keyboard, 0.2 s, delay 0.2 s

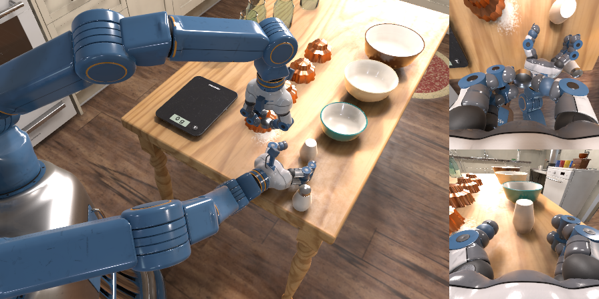R 176 765 589, 78 11 62, 62 0 -79, 74, tips 0 -49 116, 15 47 118, -15 47 118. L 95 634 602, 1 100 2, 81 0 -58, 18, tips 0 21 108, 16 -20 109, -15 -19 110. Camera 1564, -1 78 63, 100 1 0

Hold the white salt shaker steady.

R> d12 f3 w9 x10 thumb 0 1 0 index 0 -2 0 middle 0 -2 0 L> x15
